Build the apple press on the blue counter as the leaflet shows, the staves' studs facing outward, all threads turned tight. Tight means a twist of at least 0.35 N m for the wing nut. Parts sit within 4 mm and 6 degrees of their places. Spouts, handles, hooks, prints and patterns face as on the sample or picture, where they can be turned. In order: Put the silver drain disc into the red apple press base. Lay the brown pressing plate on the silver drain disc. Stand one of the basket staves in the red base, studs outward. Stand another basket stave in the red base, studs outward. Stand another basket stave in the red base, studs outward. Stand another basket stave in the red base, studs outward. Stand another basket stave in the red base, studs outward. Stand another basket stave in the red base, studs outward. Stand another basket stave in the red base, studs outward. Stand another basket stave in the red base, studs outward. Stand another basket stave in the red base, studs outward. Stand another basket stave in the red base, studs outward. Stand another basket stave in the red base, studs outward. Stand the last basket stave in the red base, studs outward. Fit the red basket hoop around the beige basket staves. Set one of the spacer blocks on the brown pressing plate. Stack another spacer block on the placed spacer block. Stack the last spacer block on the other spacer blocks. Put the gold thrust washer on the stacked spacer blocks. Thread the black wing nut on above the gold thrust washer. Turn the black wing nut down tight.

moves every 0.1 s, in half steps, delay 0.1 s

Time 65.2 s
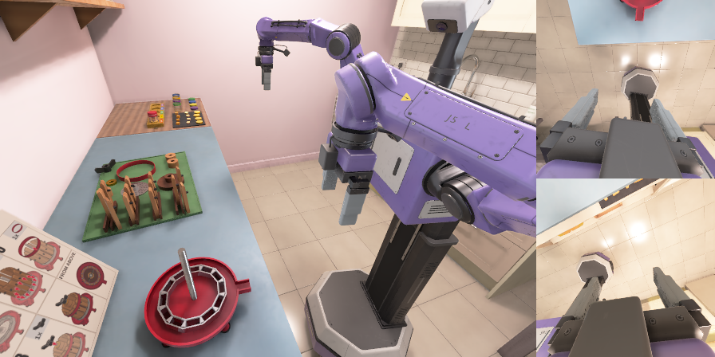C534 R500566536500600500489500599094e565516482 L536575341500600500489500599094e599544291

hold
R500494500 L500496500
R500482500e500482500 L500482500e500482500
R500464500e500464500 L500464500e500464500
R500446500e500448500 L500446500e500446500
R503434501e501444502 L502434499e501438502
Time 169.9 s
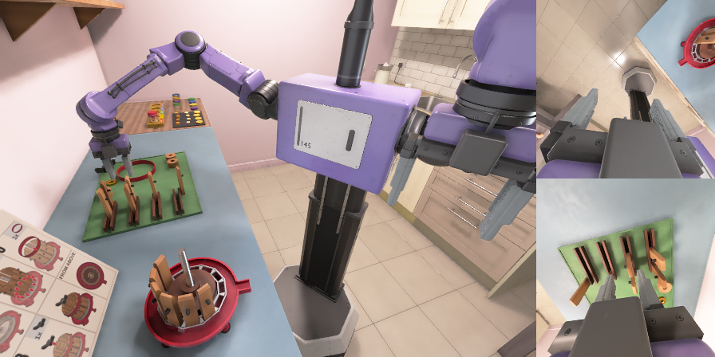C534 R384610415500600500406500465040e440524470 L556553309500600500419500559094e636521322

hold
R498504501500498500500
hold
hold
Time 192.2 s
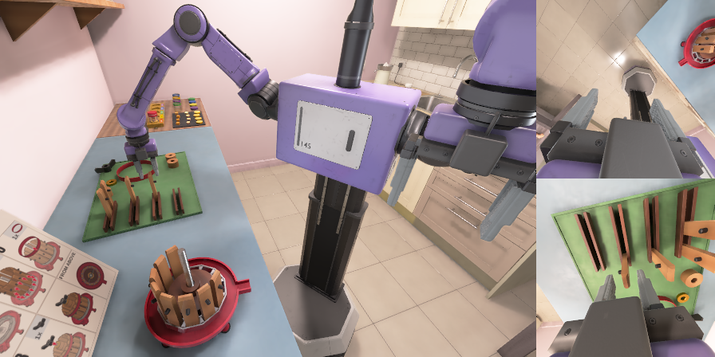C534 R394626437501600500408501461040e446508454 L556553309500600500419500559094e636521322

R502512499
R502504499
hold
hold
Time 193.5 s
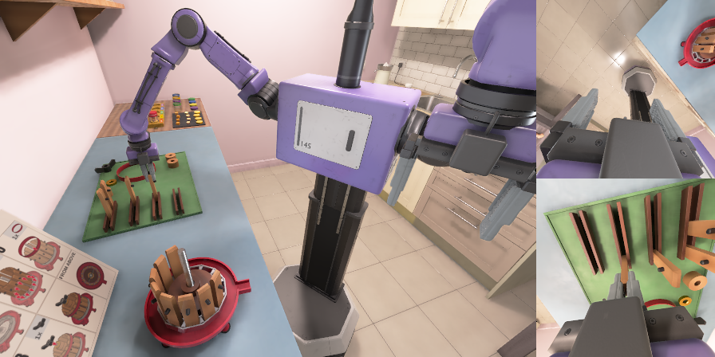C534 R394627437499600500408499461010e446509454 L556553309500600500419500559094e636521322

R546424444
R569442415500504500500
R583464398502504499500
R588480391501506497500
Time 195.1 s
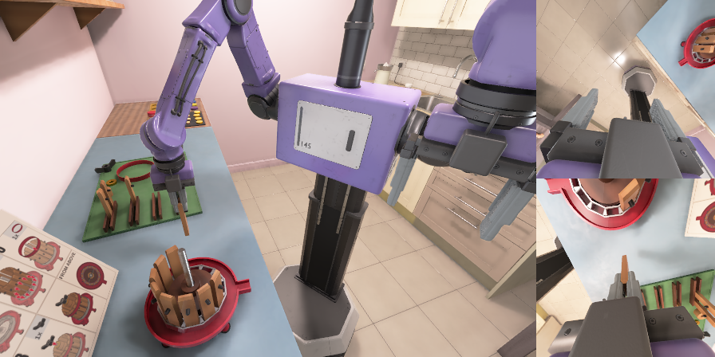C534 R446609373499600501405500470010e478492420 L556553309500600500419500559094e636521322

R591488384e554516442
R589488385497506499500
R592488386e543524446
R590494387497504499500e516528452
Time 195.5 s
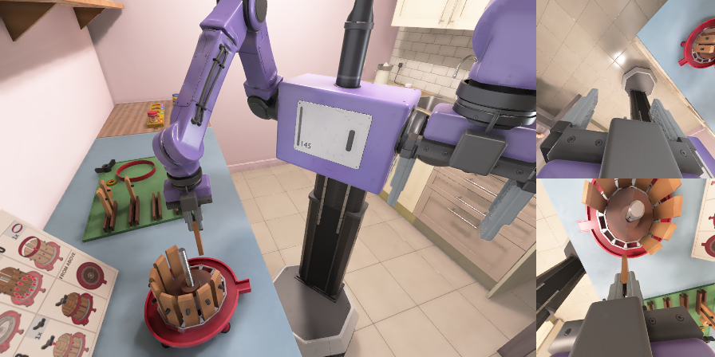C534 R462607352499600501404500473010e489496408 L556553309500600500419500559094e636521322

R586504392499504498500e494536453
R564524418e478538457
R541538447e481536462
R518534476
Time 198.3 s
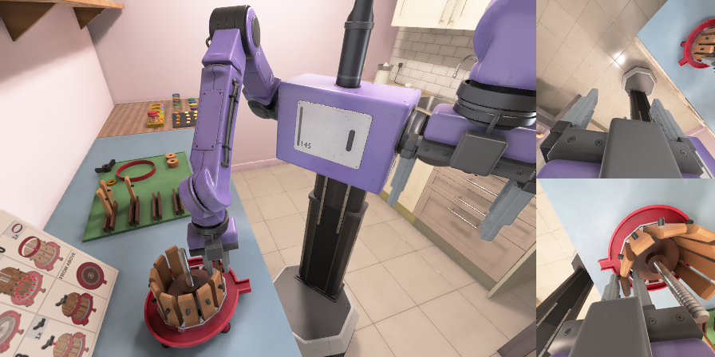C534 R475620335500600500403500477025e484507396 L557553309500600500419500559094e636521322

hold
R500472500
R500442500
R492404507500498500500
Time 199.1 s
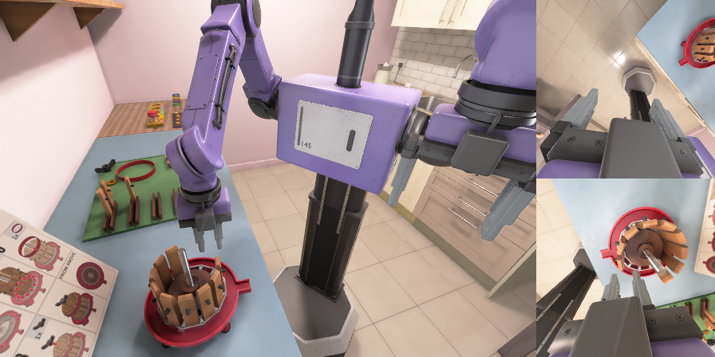C534 R469599340500600499403500475039e483497408 L557553309500600500419500559094e636521322

R388470575502496499500
R382494580502496499500
R382508580500494500500
R384514579
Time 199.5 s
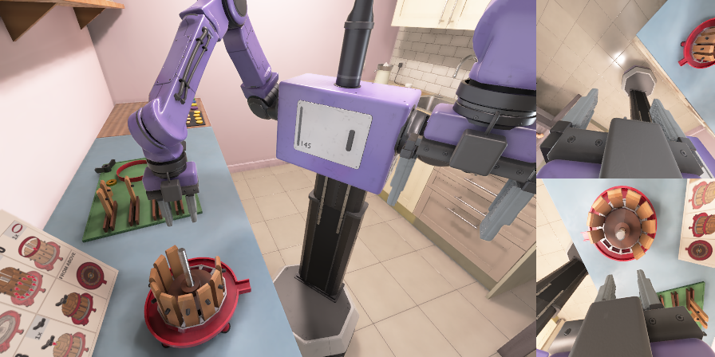C534 R450595352501600500404500473040e473495419 L556553309500600500419500559094e636521322

R384518579501496502500
R384518579501496502500
R382518580501496502500
R382518580501494502500
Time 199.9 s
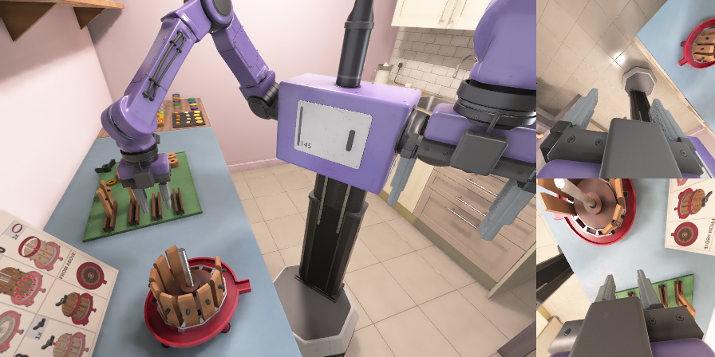C534 R431598365500600499404500470040e464497427 L557553309500600500419500559094e636521322

R382518580
R382518580501496502500
R381518579500496500500
R381518579500496500500
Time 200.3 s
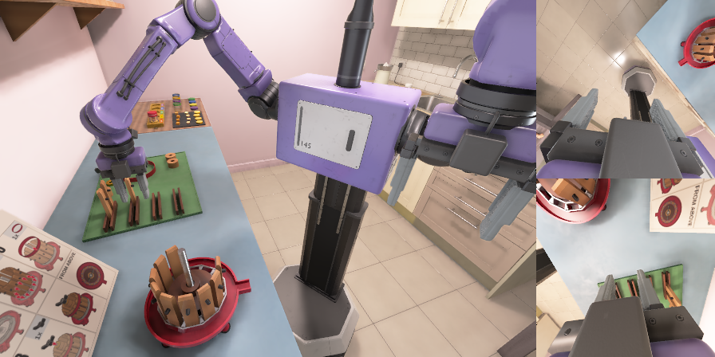C534 R411601378500600500405500468040e454501435 L556553309500600500419500559094e636521322

R384520579500496500500
R382518580501496502500
R384518579501496502500
R384518579501494502500
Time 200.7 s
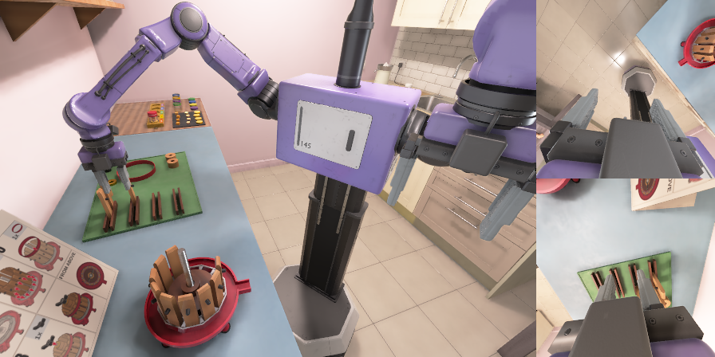C534 R392604391501600500406500465040e446509441 L556553309500600500419500559094e636521322

R384518579
R384522579501496502500
R388528575501496502500
R410536560501496502500
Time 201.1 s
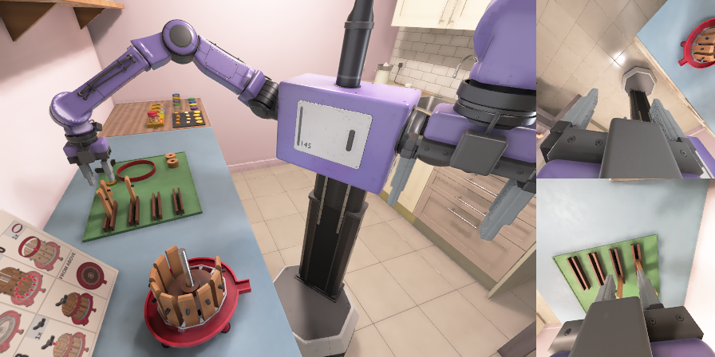C534 R373608405501600500407501463040e438519444 L556553309500600500419500559094e636521322

R437542543
R468532520
hold
hold
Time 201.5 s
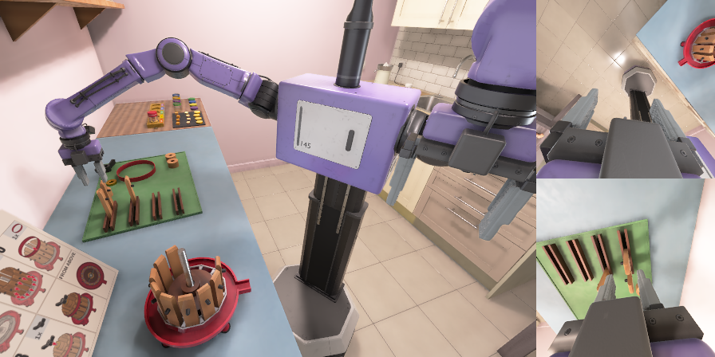C534 R364613410501600500408501462040e434526444 L556553309500600500419500559094e636521322

hold
hold
hold
R498500501
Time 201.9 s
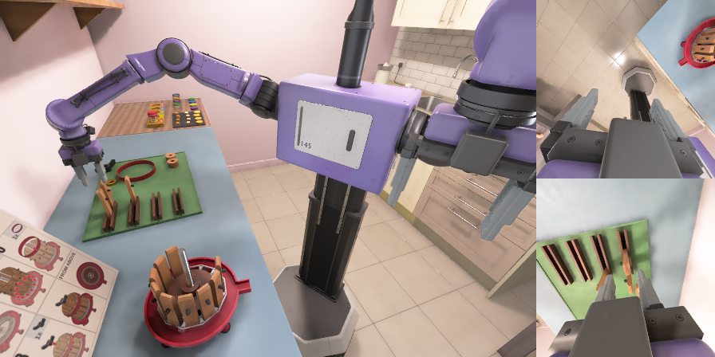C534 R364613410500600500408500462040e434527444 L557553309500600500419500559094e636521322

R498504501
R497522499500498500500
R499546498
R496566497498496501500
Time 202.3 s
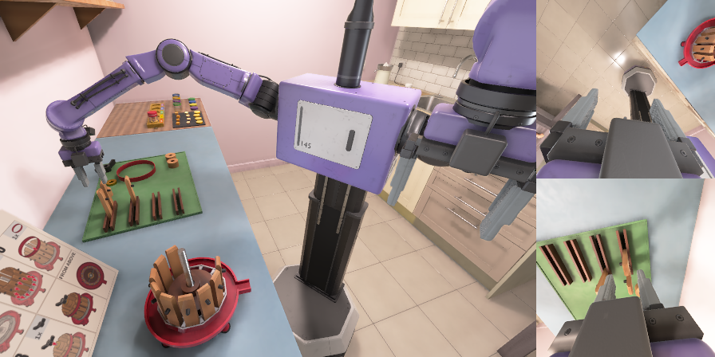C534 R364616410500600500408500461040e434528443 L557553309500600500419500559094e636521322

R497570499
R497560499
R500544500500500500487
R500526500
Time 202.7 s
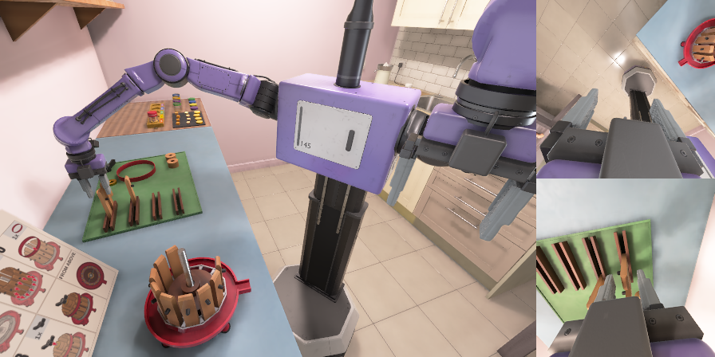C534 R364627410500600500408500460027e432534442 L556553309500600500419500559094e636521322

hold
R500504500
hold
R500502500500500500473
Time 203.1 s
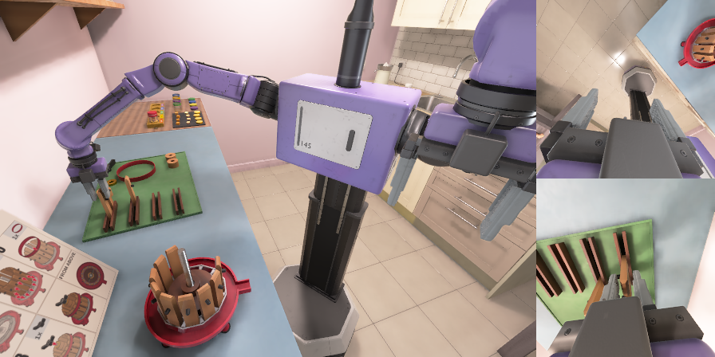C534 R364628410500600500408500460027e432535441 L556553309500600500419500559094e636521322

hold
R500500500
hold
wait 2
R500474500
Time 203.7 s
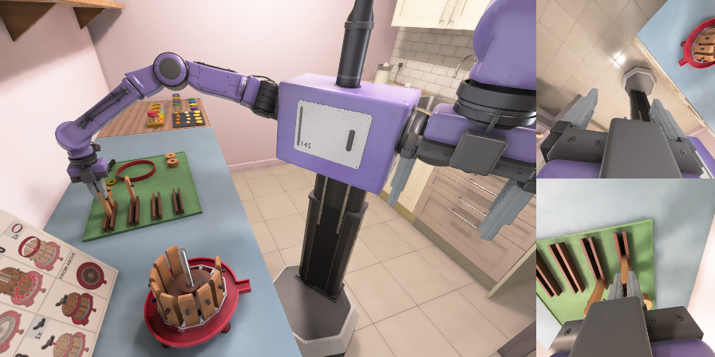C534 R364628410500600500408500460010e432535441 L556553309500600500419500559094e636521322

R506446499500498500500
R532424487500486500500
R562422472500472500500
R593440457500460500500e535422529
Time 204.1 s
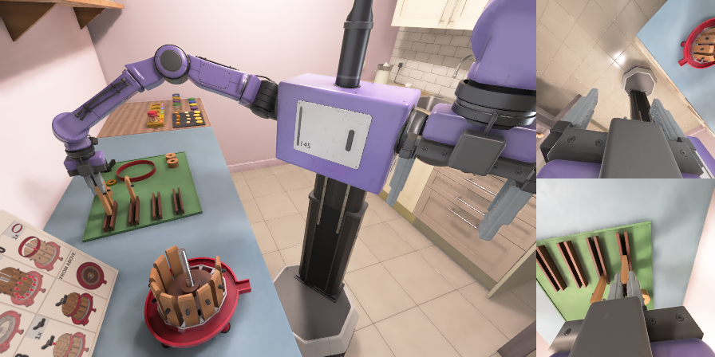C534 R366621409500600500410500457010e433530443 L556553309500600500419500559094e636521322

R613460448502454499500e534430524
R621478441502452499500
R625486441501452497500
R625488441499452498500
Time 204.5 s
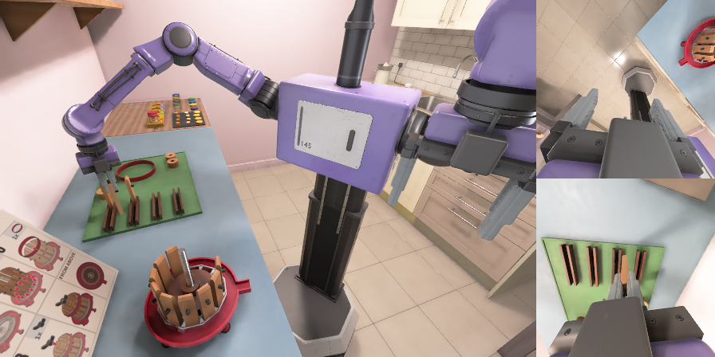C534 R386613399499600500426500433010e440516447 L557553309500600500419500559094e636521322

R625486441499452498500
R627484440500452500500
R627486440500452500500
R626486438501452497500
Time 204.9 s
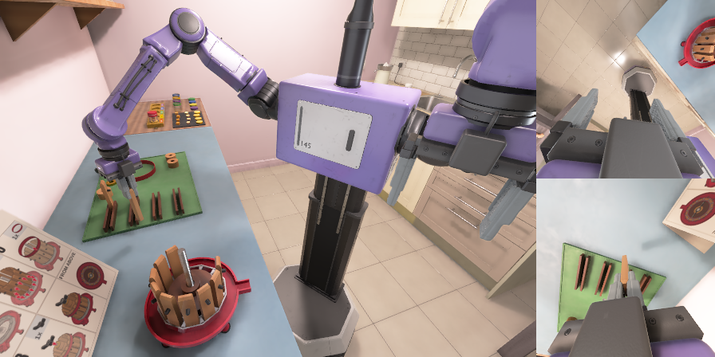C534 R404611390499600500444500417010e444510447 L556553309500600500419500559094e636521322

R623488437501454497500
R618486433501454497500
R617486431499454498500
R615486423499452498500
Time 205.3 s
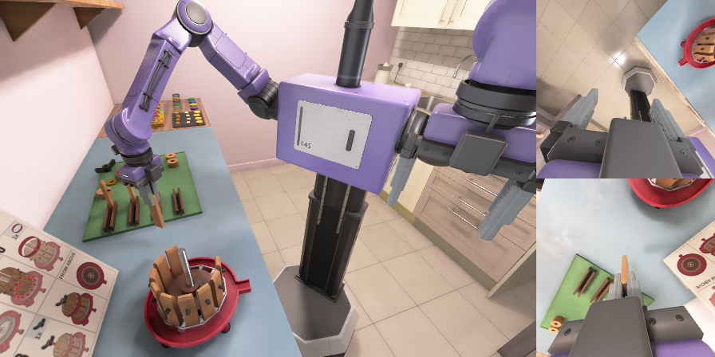C534 R427609379500600501471500404010e450504441 L556553309500600500419500559094e636521322

R611486416499452498500e514496451
R602488408500452500500
R592490398499454498500
R581496392499454498500
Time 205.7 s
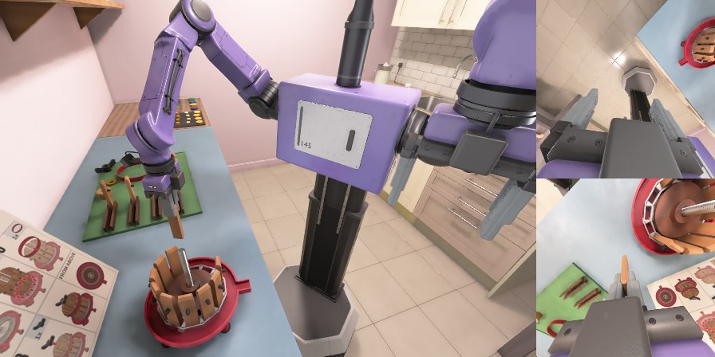C534 R442607366499600501495501400010e453503435 L557553309500600500419500559094e636521322

R572504391499454498500
R553522415497462499500
R535538444497474499500
R515534473497486499500
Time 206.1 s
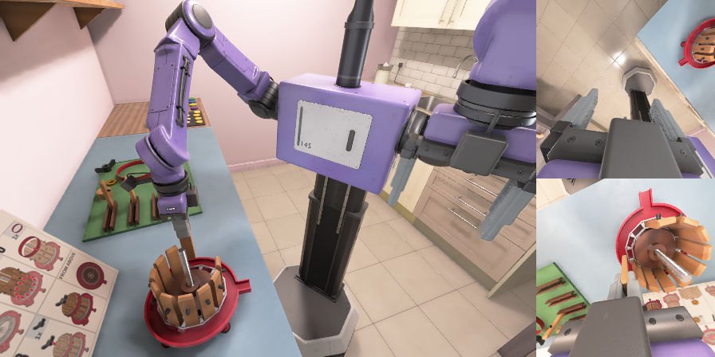C534 R454609349500600501521501402010e455507419 L557553309500600500419500559094e636521322

R504520491
hold
hold
hold
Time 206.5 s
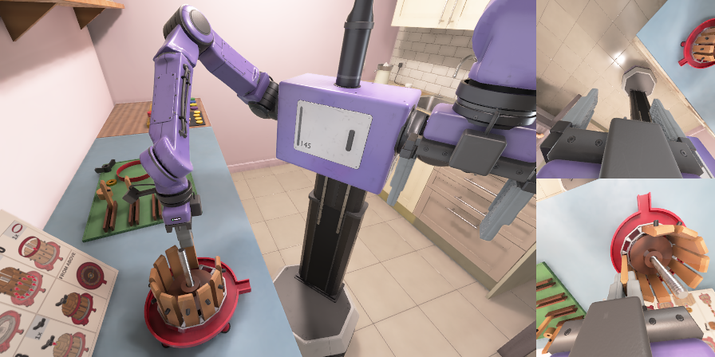C534 R455612348500600500524500403010e454509417 L556553309500600500419500559094e636521322

hold
R499506498500502500500
R499512498
R499520498
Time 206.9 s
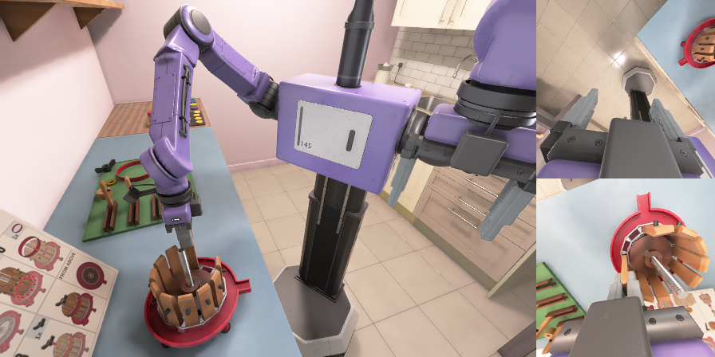C534 R455613348500600500523500403010e454509416 L557553309500600500419500559094e636521322

R499522498500502500500
R500526500
R500528500
R500526500
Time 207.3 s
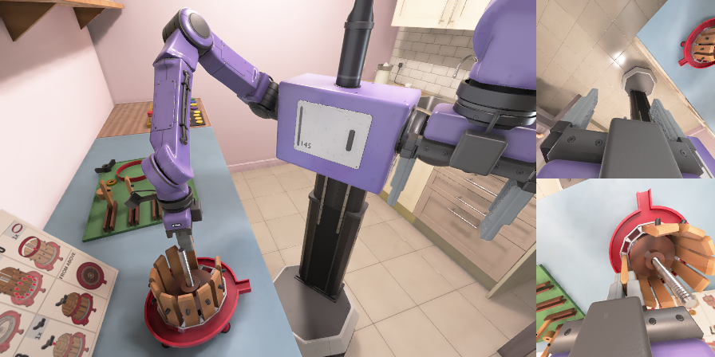C534 R455617348500600500522500402010e454511414 L556553309500600500419500559094e636521322

R500520500
R500512500
hold
hold
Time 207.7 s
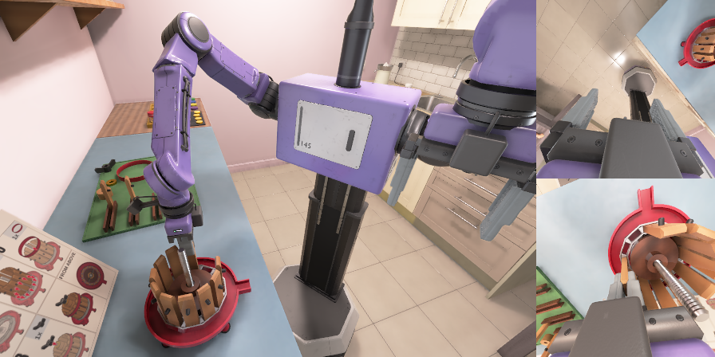C534 R455619348500600500522500402010e454512413 L556553309500600500419500559094e636521322

R500502500500500500515
hold
hold
hold
hold
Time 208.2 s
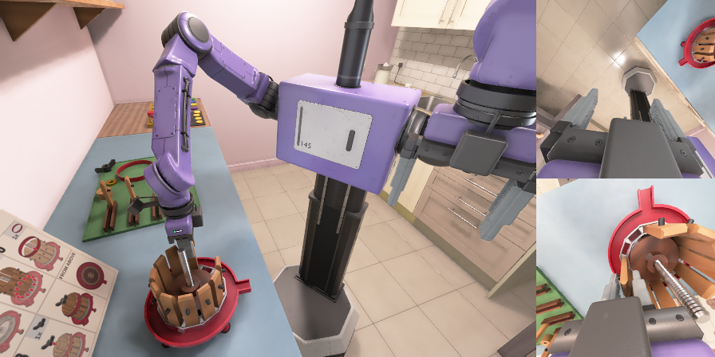C534 R455620348500600500522500402025e454512413 L556553309500600500419500559094e636521322

hold
hold
R502474499
R497448504500502500500
R481426520500512500500
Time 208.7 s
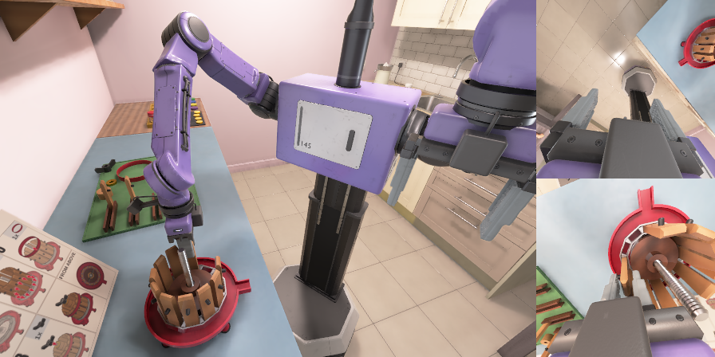C534 R455618348500600500522500402025e454512413 L556553309500600500419500559094e636521322

R459426546500526500515
R435448571500538500500
R417474588500544500500
R407494596502546499500
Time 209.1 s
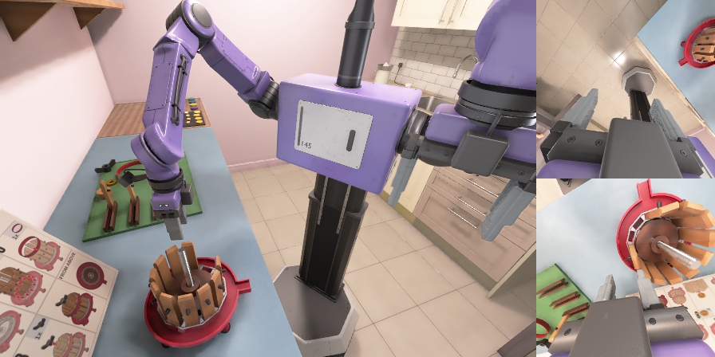C534 R446607357500600499504499400040e453505426 L557553309500600500419500559094e636521322

R404502598502546499500
R405502600502548499500e481498577
R406502599501548502500e484500573
R407502600501548502500e486504570
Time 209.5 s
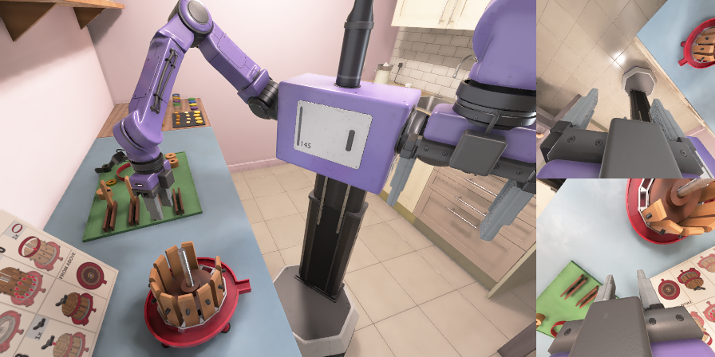C534 R430607373501600500478500403040e450504439 L556553309500600500419500559094e636521322

R405504600501546502500e491504562
R405504600502546499500
R403504601502546499500
R403502601501548502500
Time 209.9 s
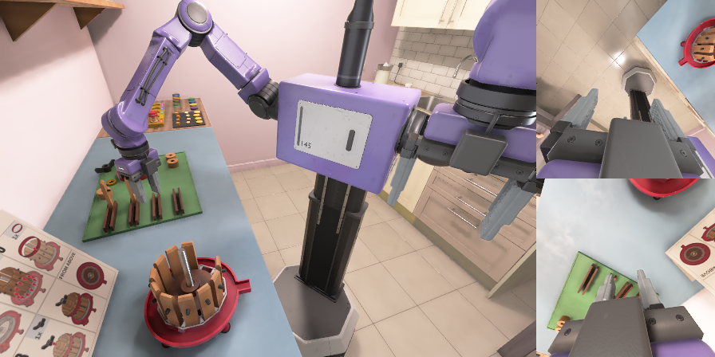C534 R417607387501600499456500410040e449505448 L556553309500600500419500559094e636521322

R405502600501548502500
R405502600501548502500
R405502600503546501500
R405504600503546501500
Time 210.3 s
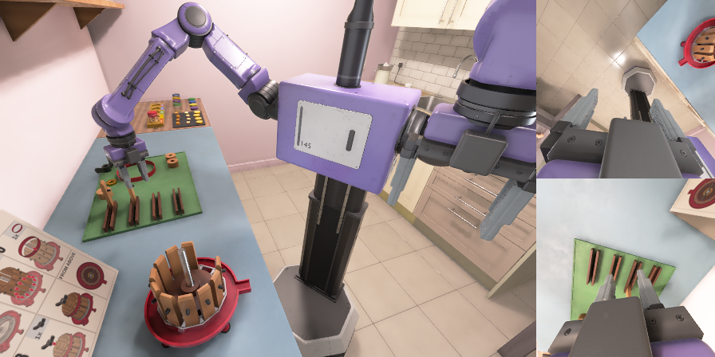C534 R399608406500600499431500428040e448507457 L557553309500600500419500559094e636521322

R404504598501546502500e483526528
R405506600501546502500e481530527
R409512595501546502500e478536522
R428524580503540501500
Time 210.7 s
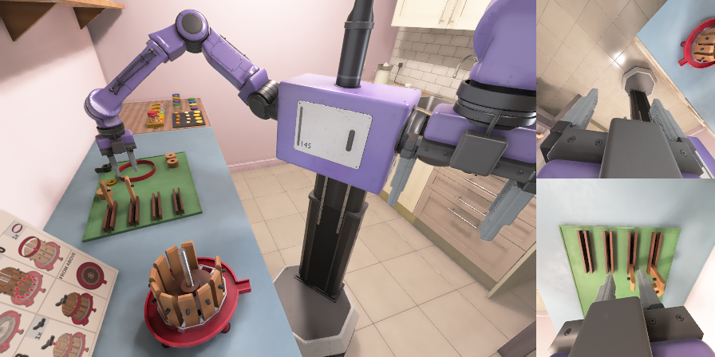C534 R383609422500600500414500449040e445512461 L556553309500600500419500559094e636521322

R450534554501532502500
R473528529
R488516511
R497504502500502500500
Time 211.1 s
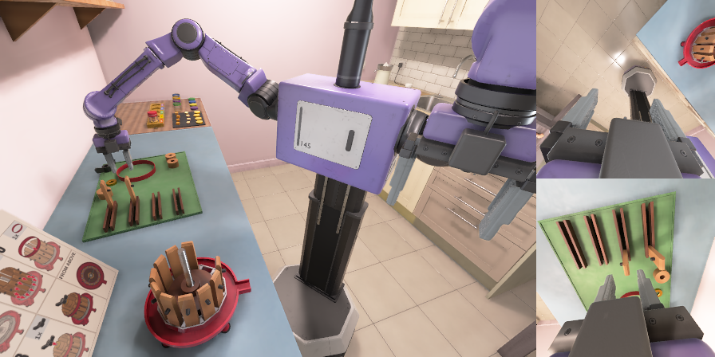C534 R377613429500600500408500461040e442516462 L556553309500600500419500559094e636521322

hold
hold
hold
R500524500
R500546500
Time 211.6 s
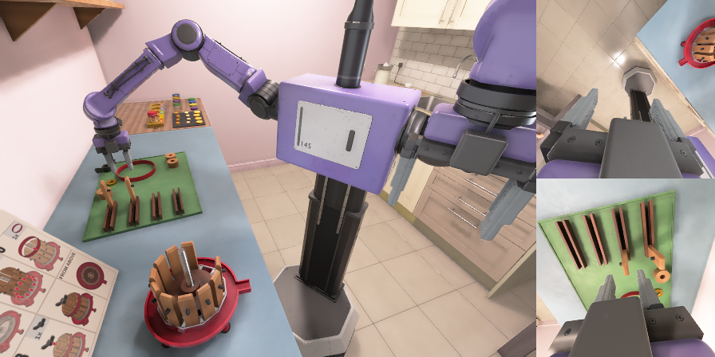C534 R377613429500600500408500461040e441516462 L556553309500600500419500559094e636521322

R500568500
R500570500
R500560500
R500544500501500502487
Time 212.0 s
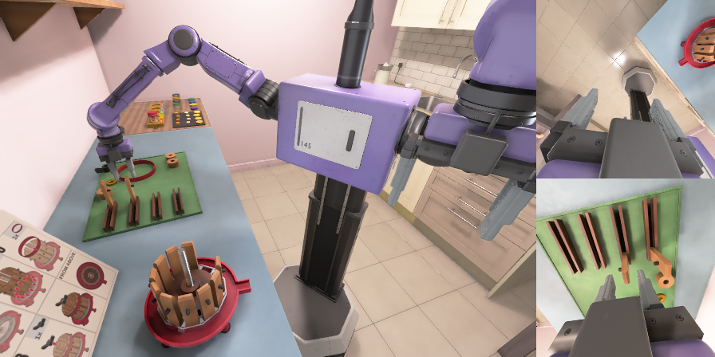C534 R377622429500600500408500461040e439521460 L557553309500600500419500559094e636521322

R500526500
hold
R502504499
hold
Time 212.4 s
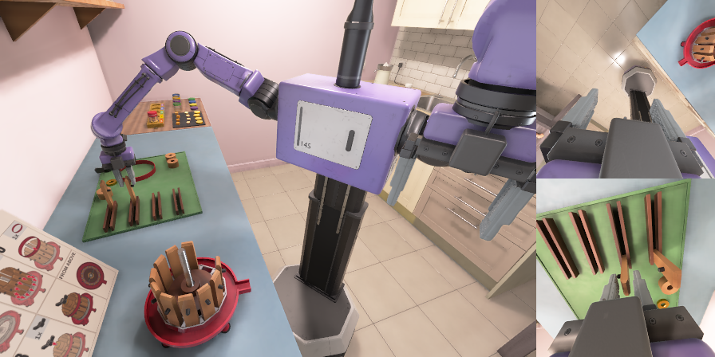C534 R376628429500600501408500461027e437523459 L556553309500600500419500559094e636521322

R500502500500500500473
hold
hold
hold
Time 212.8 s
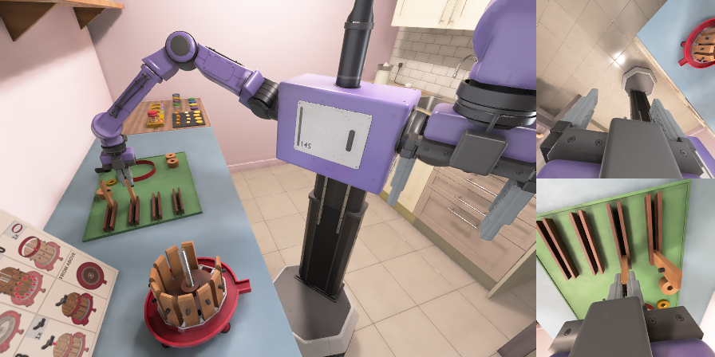C534 R377628429500600500408500461010e437523459 L557553309500600500419500559094e636521322

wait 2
R500472500
R507444496
R529422479500496500500
R561424458500492500500
R592442439500490500500
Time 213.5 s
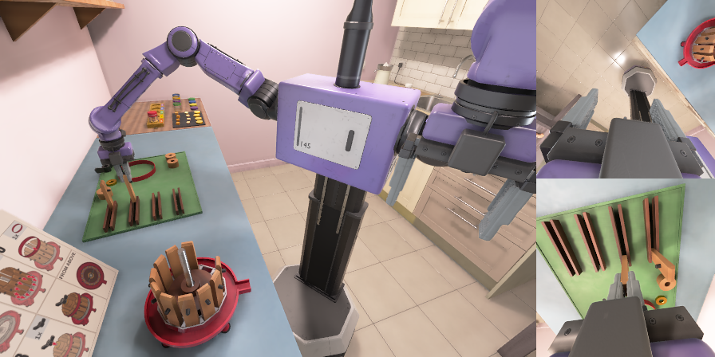C534 R377622428500600500408500461010e439519460 L556553309500600500419500559094e636521322

R607464426500490500500e543436483
R616480421501490497500e539446476
R617488418501490497500
R619490417499488498500
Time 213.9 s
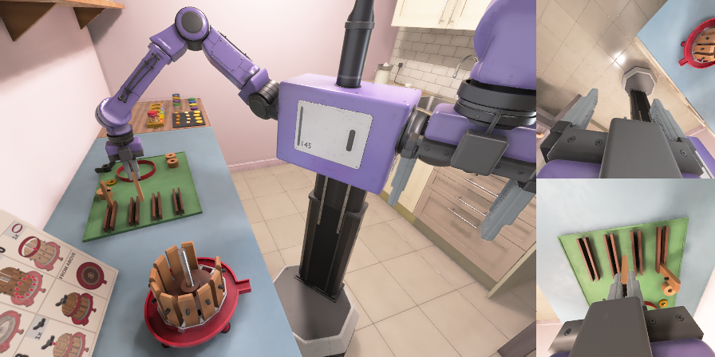C534 R393614417499600500410499456010e447508457 L557553309500600500419500559094e636521322

R619488417499488498500
R620486416499488498500
R620486416499490498500
R620488416499490498500
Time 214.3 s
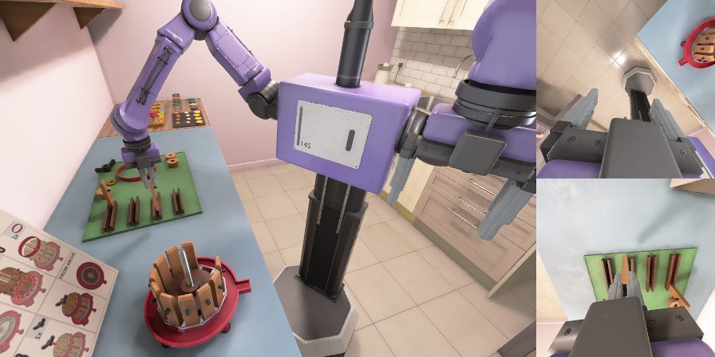C534 R415612402499600500414500450010e455499448 L556553309500600500419500559094e636521322

R620490416499490498500
R618490415499488498500
R617488414499488498500
R615488410499488498500
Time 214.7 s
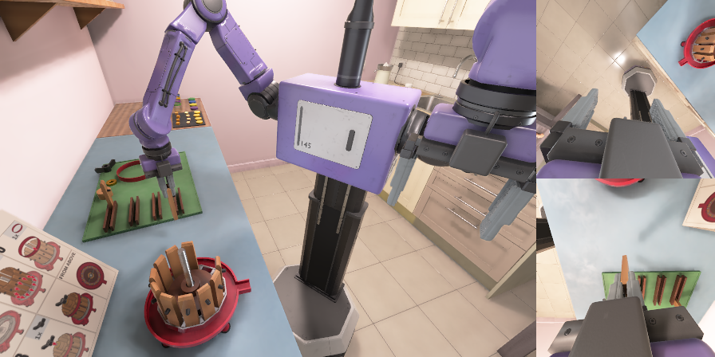C534 R435610388499600500417500445010e463494439 L556553309500600500419500559094e636521322

R612488405499488498500
R606488399499490498500
R599488391499490498500
R591488384499490498500
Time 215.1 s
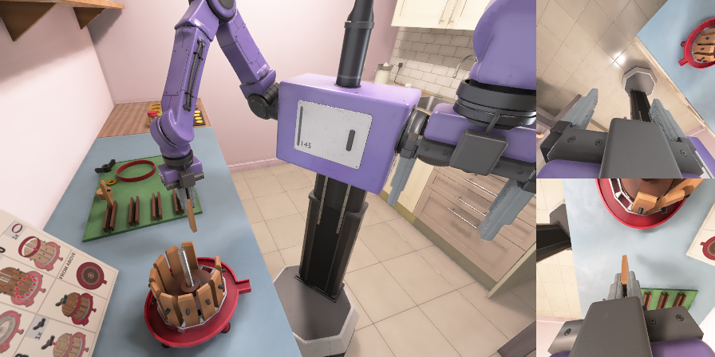C534 R450608375499600501420500440010e468493431 L557553309500600500419500559094e636521322

R583490378499488498500
R573496374499488498500
R566506378499488498500
R551524403
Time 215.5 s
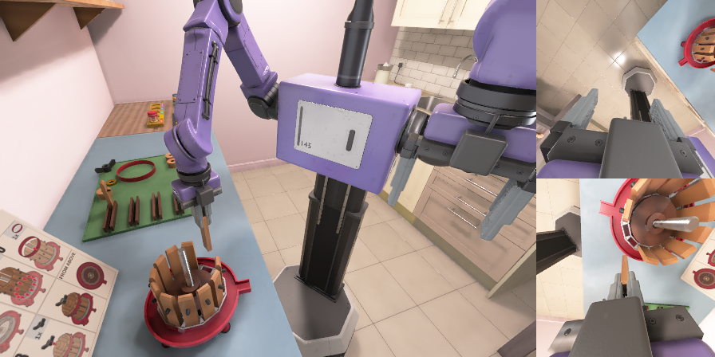C534 R464606356499600501424500435010e473495417 L557553309500600500419500559094e636521322

R533538436497494499500
R516536471
hold
hold
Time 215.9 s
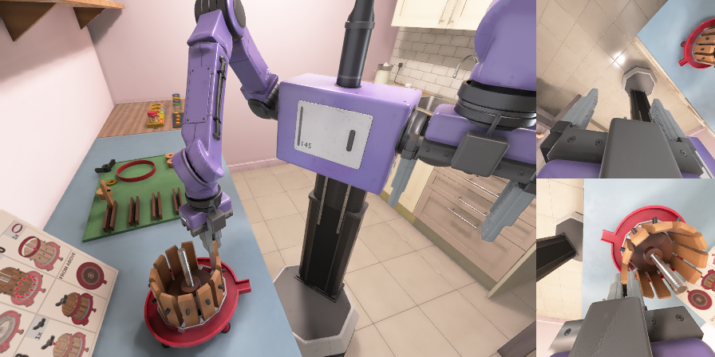C534 R471612343500600501427500432010e476502406 L557553309500600500419500559094e636521322

R500500500
hold
hold
hold
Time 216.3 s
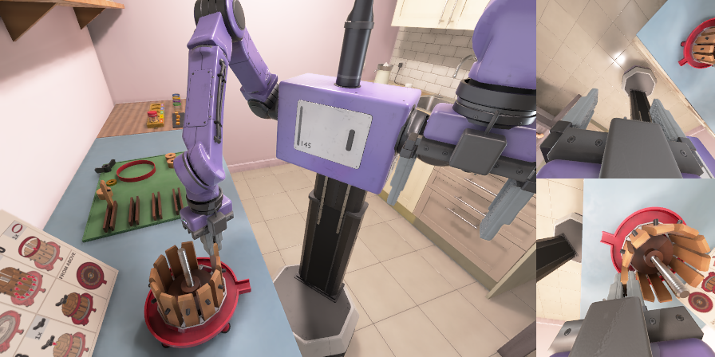C534 R471612343500600500427500432010e475502406 L557553309500600500419500559094e636521322

R498504501499498498500
R496510500
R496518500
R497522499
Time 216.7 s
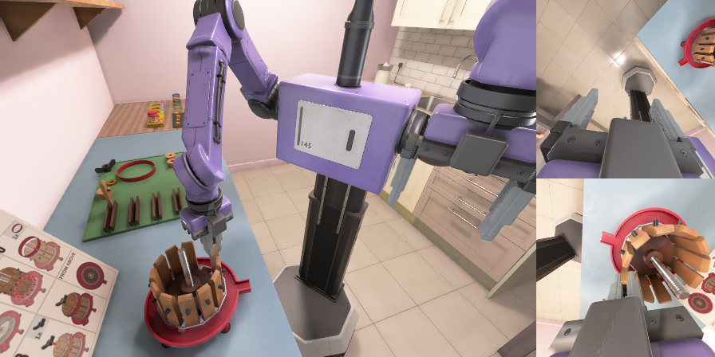C534 R471613343500600500427500431010e474502405 L557553309500600500419500559094e636521322

R500526500
R500528500
R500526500
R500520500
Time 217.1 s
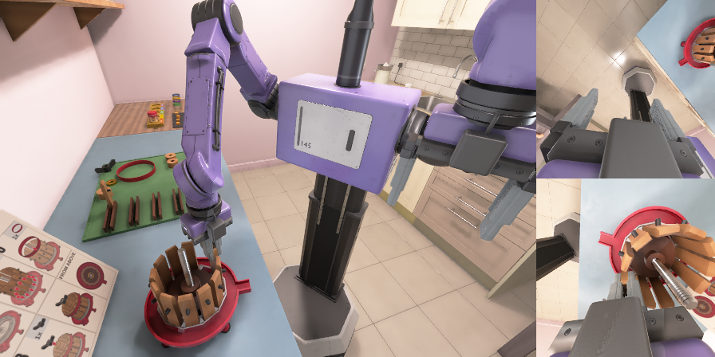C534 R471617343500600500428500431010e474504403 L556553309500600500419500559094e636521322

R500512500
hold
hold
hold
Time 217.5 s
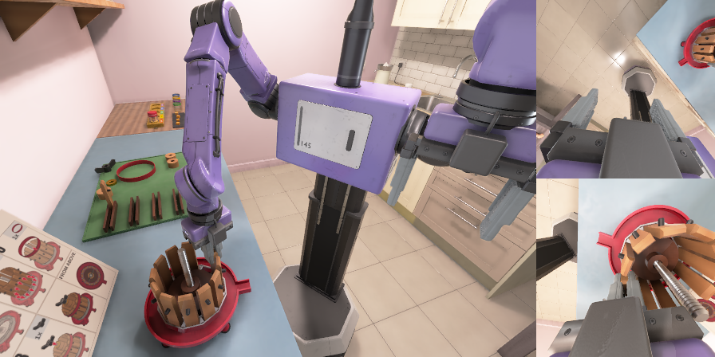C534 R471619343500600500428500431010e474505402 L557553309500600500419500559094e636521322

R500500500500500500515
hold
hold
hold
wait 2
